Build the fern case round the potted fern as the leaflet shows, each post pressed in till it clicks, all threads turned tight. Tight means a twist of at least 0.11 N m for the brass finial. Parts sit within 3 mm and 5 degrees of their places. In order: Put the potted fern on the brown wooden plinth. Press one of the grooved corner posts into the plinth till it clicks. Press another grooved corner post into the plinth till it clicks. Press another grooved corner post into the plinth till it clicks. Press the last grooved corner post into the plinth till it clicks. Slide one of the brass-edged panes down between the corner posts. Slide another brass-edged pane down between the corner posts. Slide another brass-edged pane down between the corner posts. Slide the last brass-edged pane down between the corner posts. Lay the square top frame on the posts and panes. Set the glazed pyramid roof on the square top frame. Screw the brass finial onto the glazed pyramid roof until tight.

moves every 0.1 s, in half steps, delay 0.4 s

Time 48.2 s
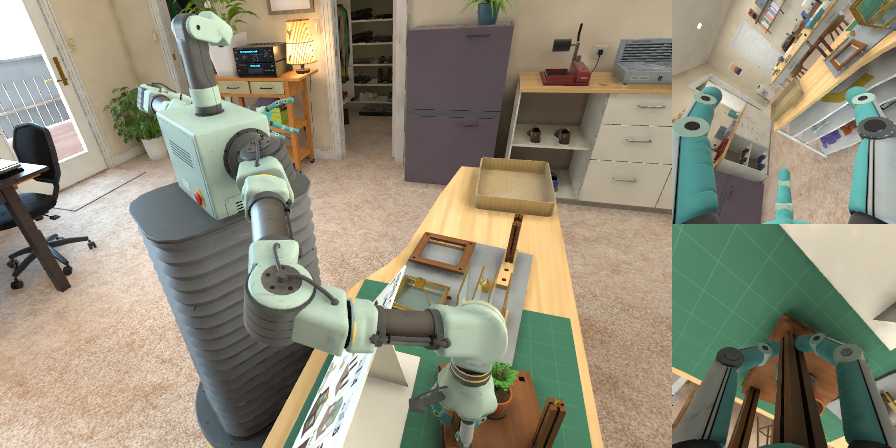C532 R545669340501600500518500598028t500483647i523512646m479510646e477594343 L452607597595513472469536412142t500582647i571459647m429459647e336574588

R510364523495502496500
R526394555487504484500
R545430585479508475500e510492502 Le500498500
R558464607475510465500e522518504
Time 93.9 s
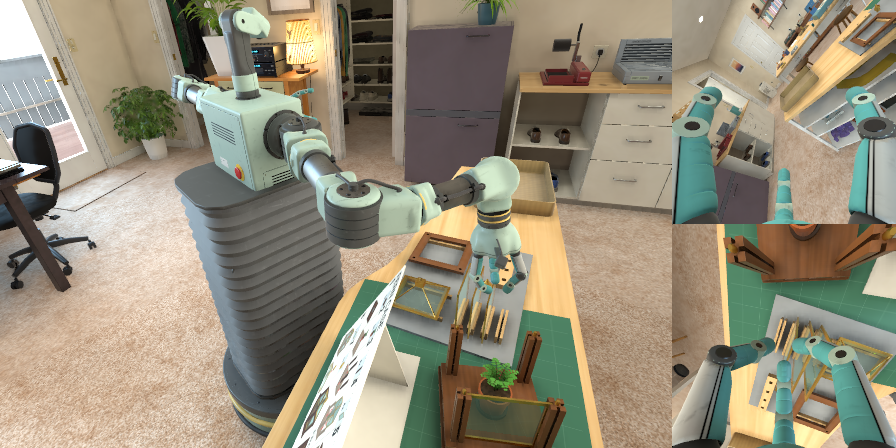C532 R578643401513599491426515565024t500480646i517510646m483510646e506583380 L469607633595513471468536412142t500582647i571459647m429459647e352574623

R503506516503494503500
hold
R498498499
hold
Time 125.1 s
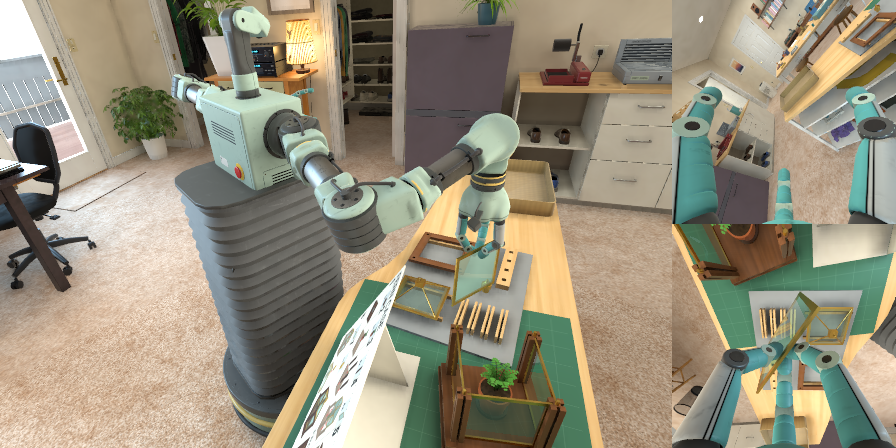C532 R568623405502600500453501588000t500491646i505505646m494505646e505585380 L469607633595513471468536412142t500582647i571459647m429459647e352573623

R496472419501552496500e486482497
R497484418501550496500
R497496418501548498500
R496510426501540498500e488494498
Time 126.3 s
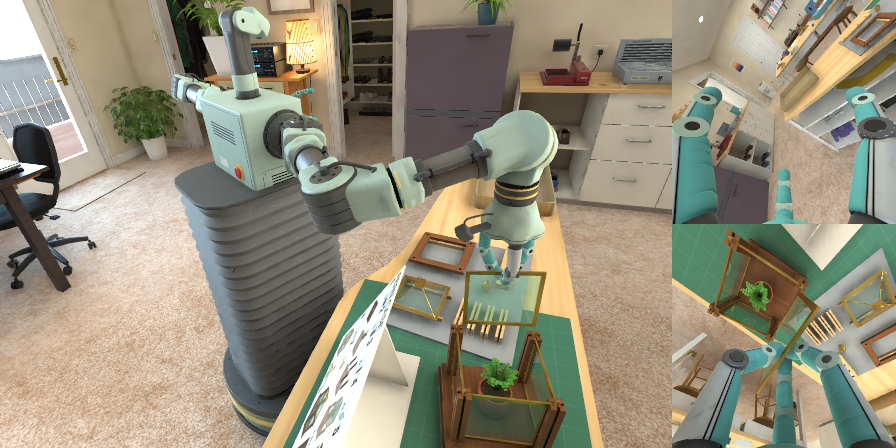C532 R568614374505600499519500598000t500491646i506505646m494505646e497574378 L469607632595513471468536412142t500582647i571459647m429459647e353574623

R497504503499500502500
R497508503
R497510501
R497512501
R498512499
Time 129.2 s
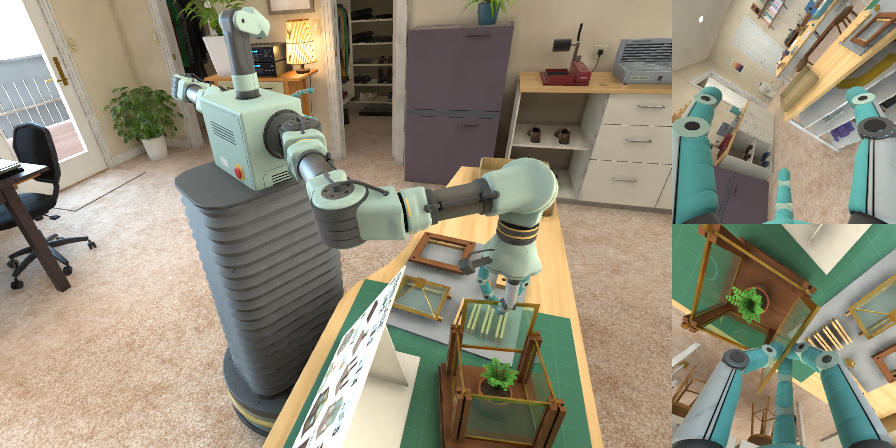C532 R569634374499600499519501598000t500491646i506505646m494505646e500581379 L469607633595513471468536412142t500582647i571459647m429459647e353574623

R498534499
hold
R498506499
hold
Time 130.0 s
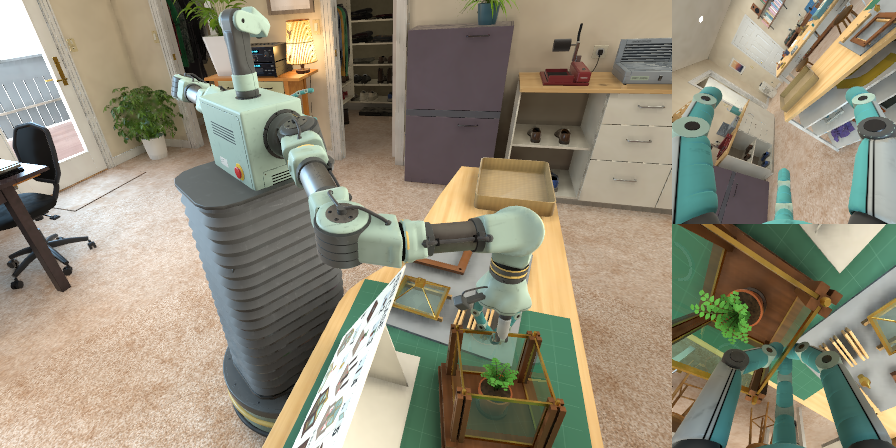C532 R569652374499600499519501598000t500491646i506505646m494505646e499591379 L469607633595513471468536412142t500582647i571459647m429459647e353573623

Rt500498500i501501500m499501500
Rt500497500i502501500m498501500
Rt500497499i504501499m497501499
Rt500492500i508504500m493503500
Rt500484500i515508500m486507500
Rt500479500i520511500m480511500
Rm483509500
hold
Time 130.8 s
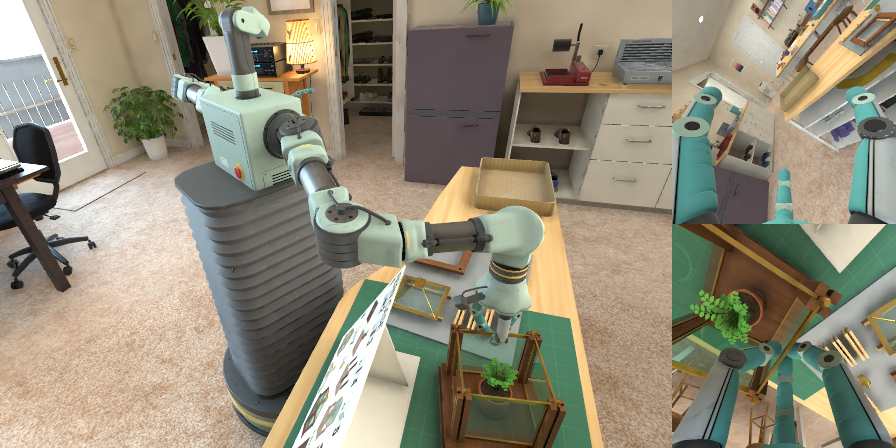C532 R569652374499600499518501598006t500488647i508506647m492506646e499591379 L469607633595513471468536412142t500582647i571459647m429459647e353573624

Ri505502500
hold
hold
R496496499
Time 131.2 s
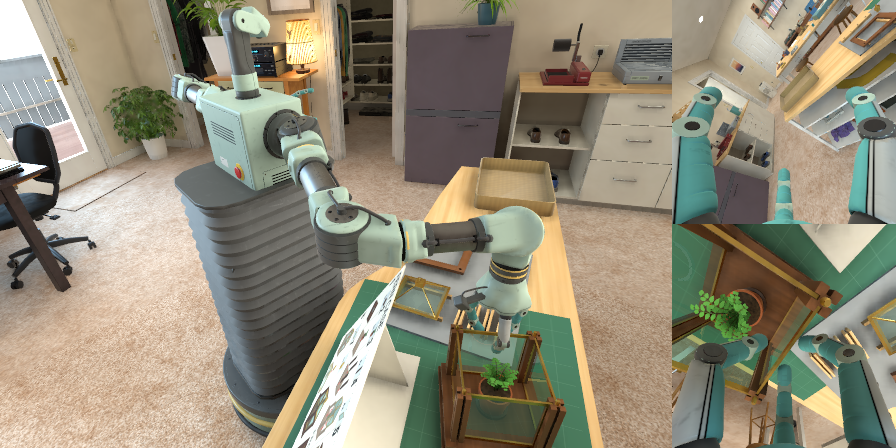C532 R569652374499600499518501598045t500468646i525516646m475515646e499591379 L469607633595513471468536412142t500582647i571459647m429459647e353573624

R497482501
R499458504
R501440520497494497500
R503434542491486490500
R507450567484476481500
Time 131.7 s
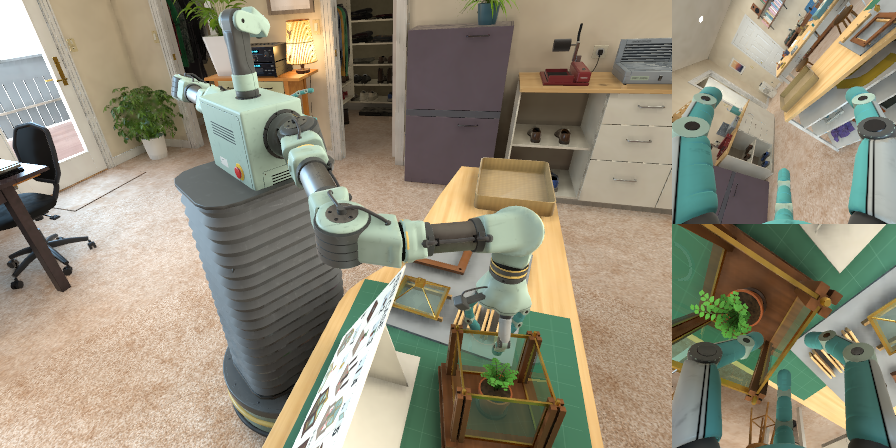C532 R569651374499600499519501598054t500465646i530518646m470518646e499591379 L469607633595513471468536412142t500582647i571459647m429459647e353573623

R510474587479470477500e480514497
R511500596476466474500
R513514601476466474500
R514522604478466474500
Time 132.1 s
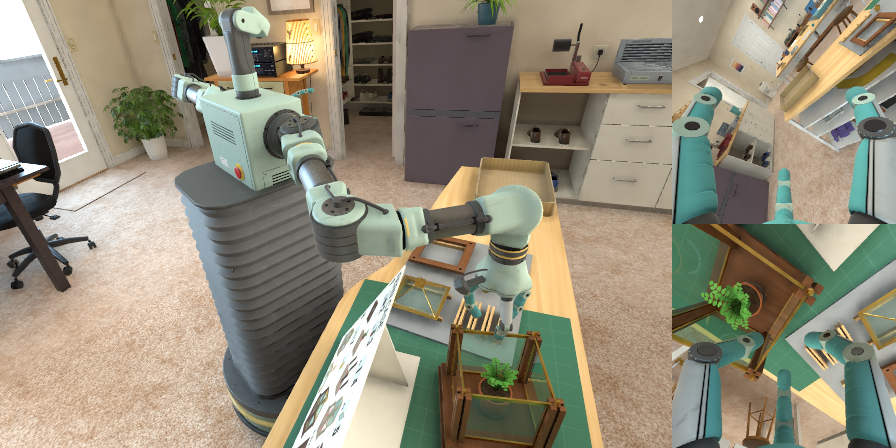C532 R570643378502600497514503599054t500465646i530518646m470518646e499588379 L469607632595513471468536412142t500582647i571459647m429459647e353573623

R514524606478464473500
R514524610481462476500
R516526617486460482500e541510511
R519528625490458488500e562504517
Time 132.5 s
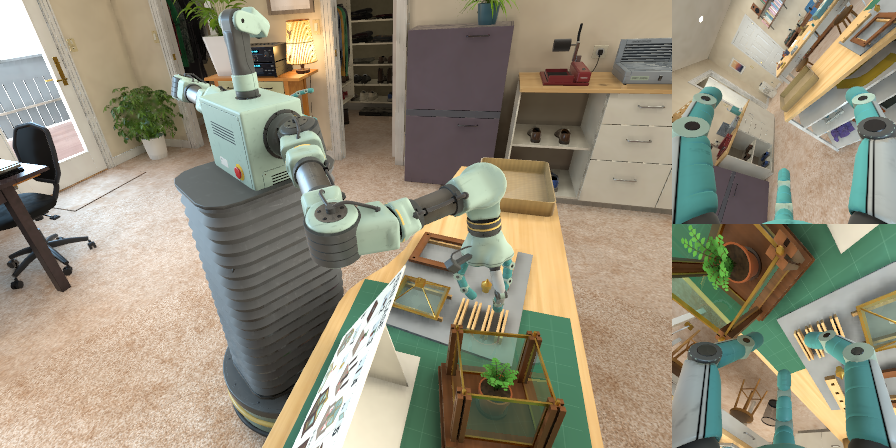C532 R572643394518597485497516599054t500465646i530518646m470518646e496590378 L469607633595513471468536412142t500582647i571459647m429459647e353574623

R521530630493456495500e581496524
R522532634496454500500e593490531
R521532636497452503500
R521530632499454508500
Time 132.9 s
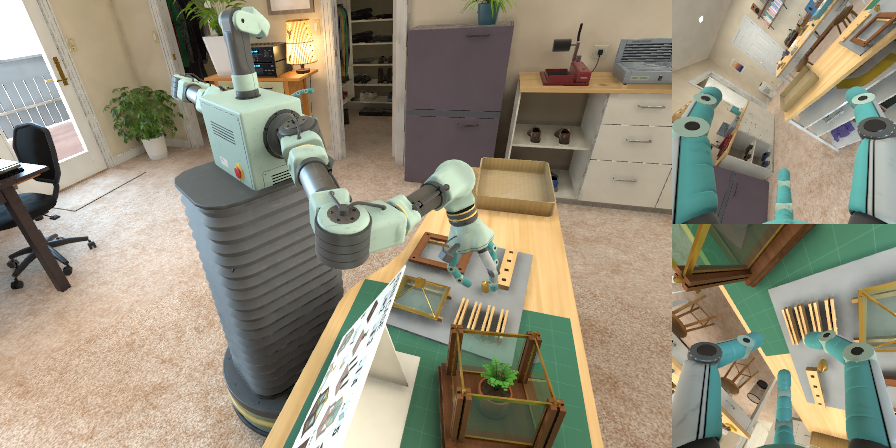C532 R575647412534592480479528594054t500465646i530518646m470518646e499592379 L468607633595513471468536412142t500582647i571459647m429459647e353573623

R522526624503456516500
R521524613503460525500
R519522608504462529500
R521522604504464534500
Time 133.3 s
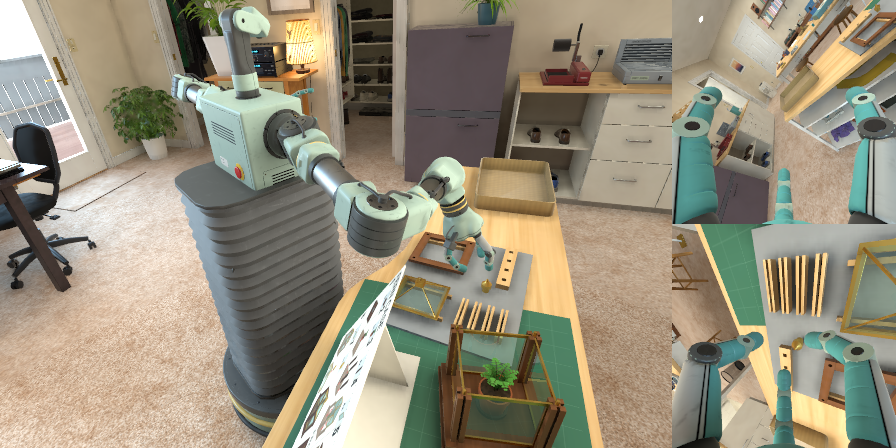C532 R579653434539591487456531584054t500465646i530518646m470518646e514591384 L469607633595513471468536412142t500582647i571459647m429459647e353573623

R519522603504464536500
R519524601502464535500
R519526601502464535500
R517530590501468530500
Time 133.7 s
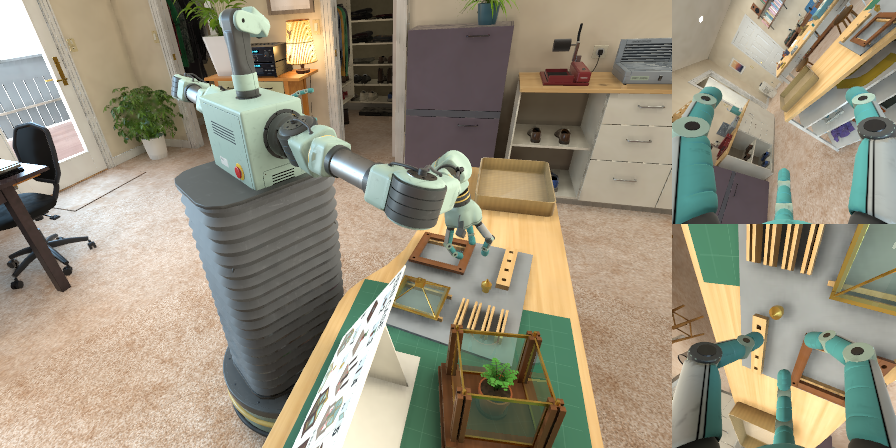C532 R583657454528596495434523572054t500465646i530518646m470518646e532585394 L469607633595513471468536412142t500582647i571459647m429459647e352573623

R514532576500476523500
R510528553501484515500
R504516529
R500506511
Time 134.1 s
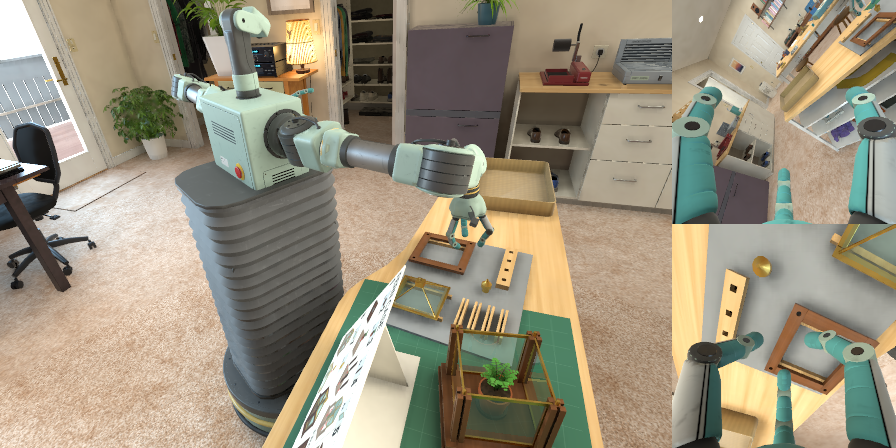C532 R585662470509600500418507557054t500465646i530518646m470518646e548579409 L469607633595513471468536412142t500582647i571459647m429459647e352573623

hold
hold
hold
hold
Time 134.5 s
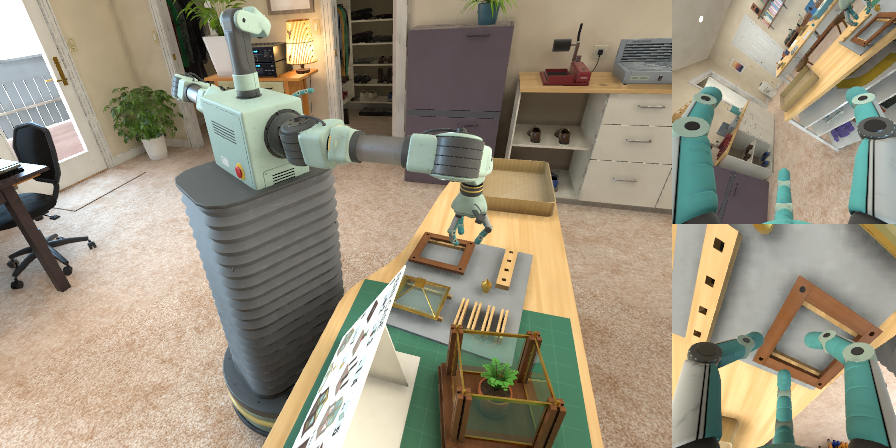C532 R587666479500600500413500549054t500465646i530518646m470518646e556579422 L469607633595513471468536412142t500582647i571459647m429459647e352573623

hold
R501522496498500499500
R501546496
R502570494
R501578496
R499568497
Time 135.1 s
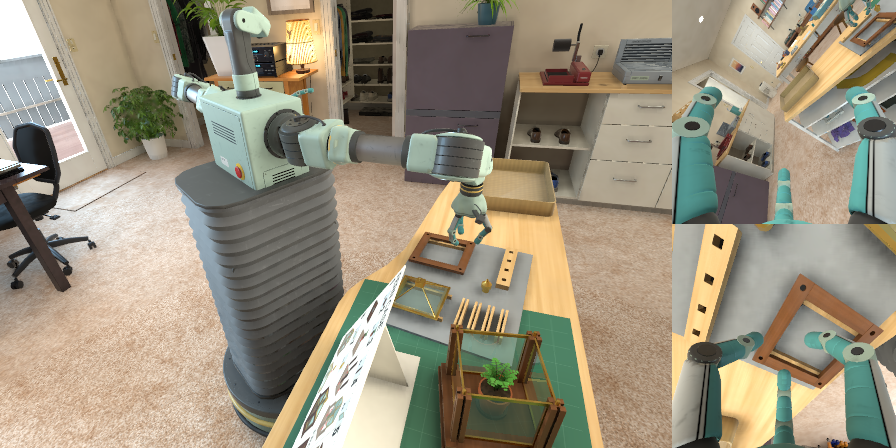C532 R587666479500600500413500549054t500465646i530518646m470518646e557579422 L469607633595513471468536412142t500582647i571459647m429459647e352573623

R498550499
R498528499
hold
hold
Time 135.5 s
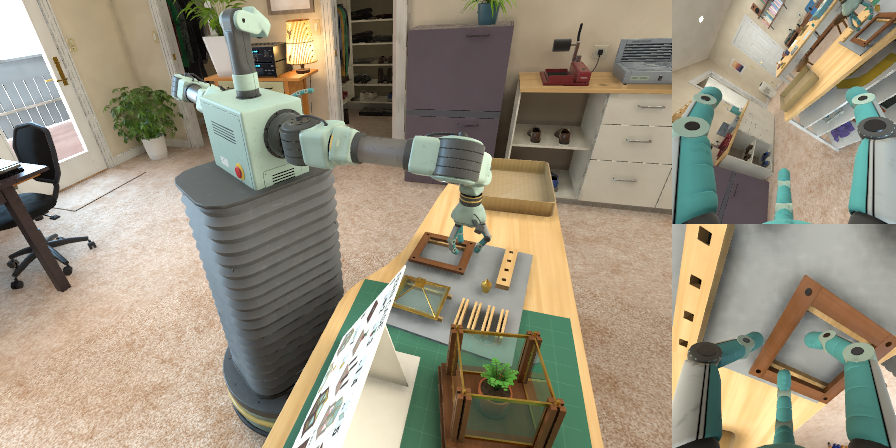C532 R587676479500600499413500549054t500465646i530518646m470518646e558582425 L468607633595513471468536412142t500582647i571459647m429459647e352573623

hold
hold
Rt500504500i496498500m503498500
hold
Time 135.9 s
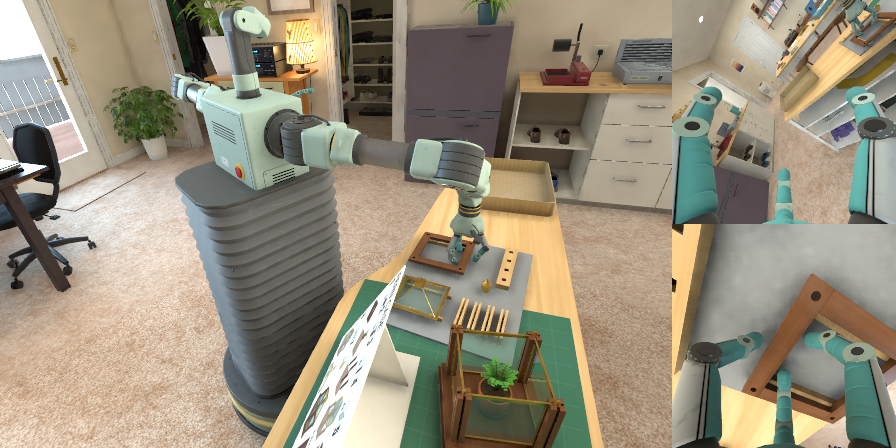C532 R587683479500600499413500549054t500465646i530518646m470518646e559585427 L469607633595513471468536412142t500582647i571459647m429459647e352573623

Rt500504500i496498500
Rt500504500i496498500m503498500
Rt500504500i496498500m503498500
Rt500504500i496498500m503498500
Rt500504500i496498500m503498500
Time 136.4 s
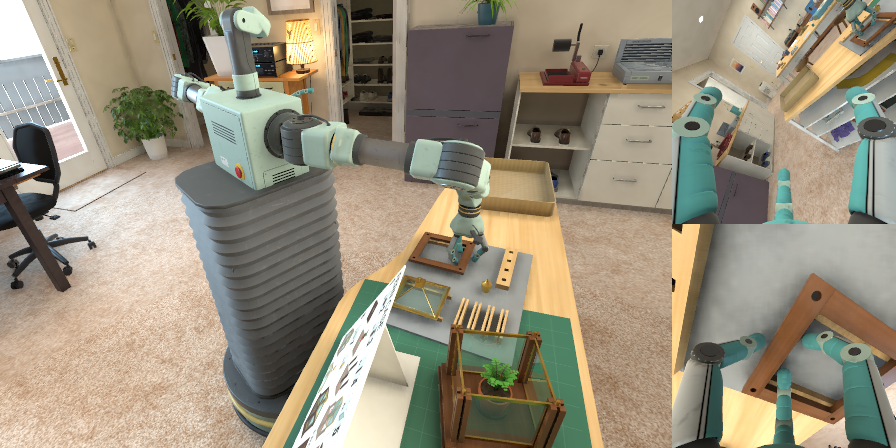C532 R587683479500600499413500549048t500468646i527516646m472516646e559585427 L468607633595513471468536412142t500582647i571459647m429459647e352573623

Rt500504500i497497500m503498500
Rt500504500i497497500m503498500
Rt500499500i496497500m503498500
Rt500499500i501500500m503498500
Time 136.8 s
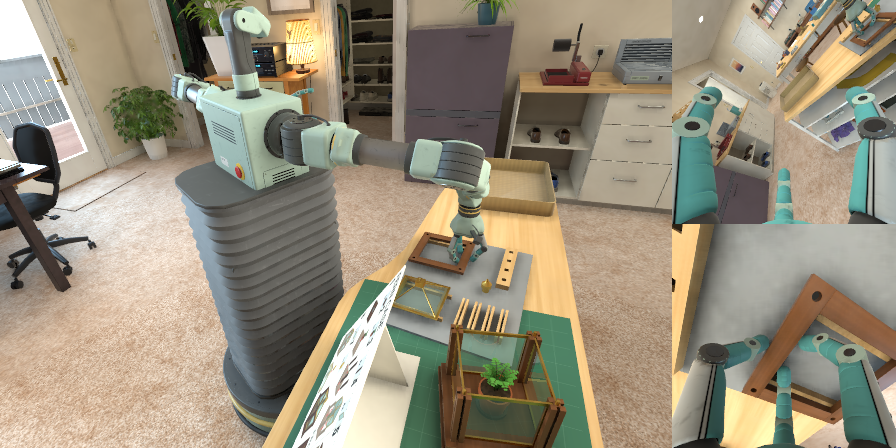C532 R587683479500600499413500549039t500473646i523514646m475514646e559585427 L468607633595513471468536412142t500582647i571459647m429459647e352573623

Rm504498500
hold
Rm504498500
Rm504497500
Rm504497500
Rt500505499i495497498m504497498
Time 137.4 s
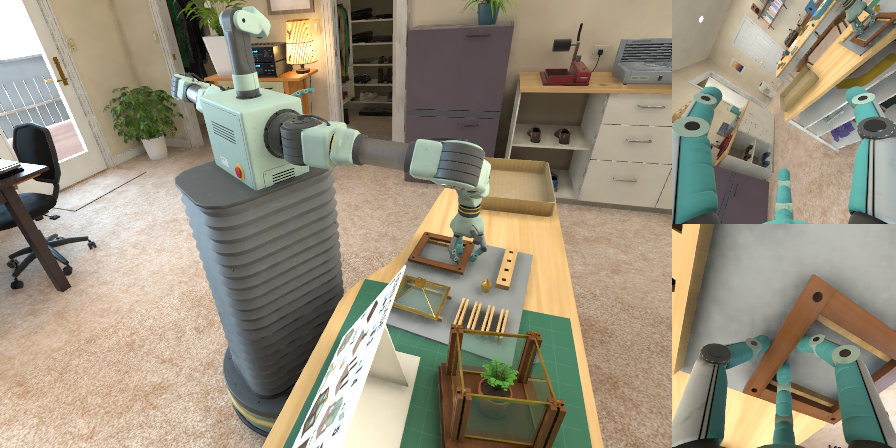C532 R587683479500600500413500549034t500473647i521513647m480512646e559585427 L468607633595513471468536412142t500582647i571459647m429459647e352573623

Rt500513495i485491493m513491492
Rt500521491i476486487m522486486
Rt500522490i478486487m522485485
Rt500524489i485487491m516485489
Rt500525488i493488495m509485492
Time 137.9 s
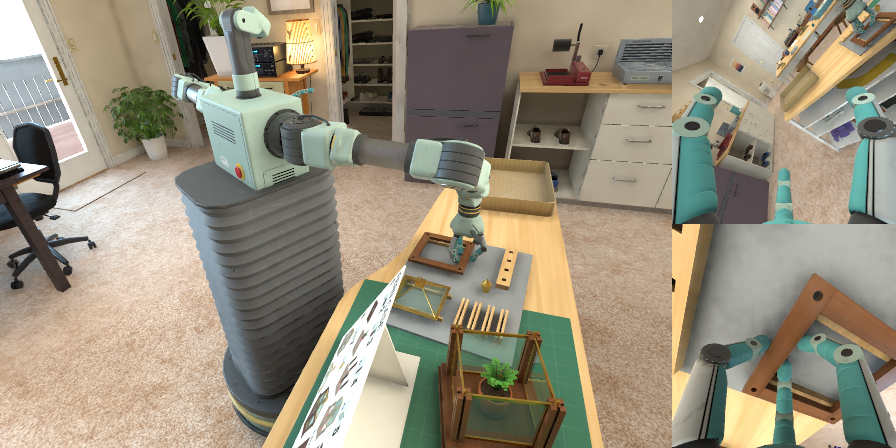C532 R587683479500600500413500549031t500473647i521512646m483511647e559585427 L468607633595513471468536412142t500582647i571459647m429459647e352573623

Rt500523489i494487495m507484492
Rm507483492
Ri495486493m507482491
hold
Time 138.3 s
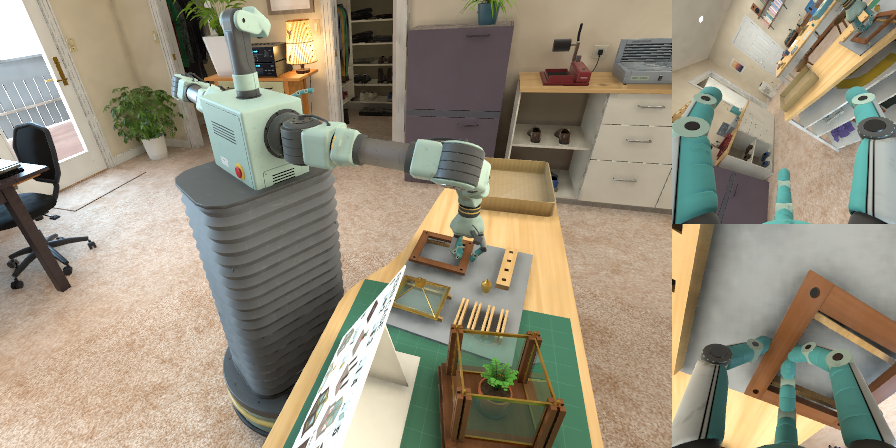C532 R587683479500600499413500549015t500475646i507509641m494509642e559585427 L469607633595513471468536412142t500582647i571459647m429459647e352573623

R499494497i496485494m506482492
R499480497
R498460495t500524488i498486495m505481492
R498428482500498500500
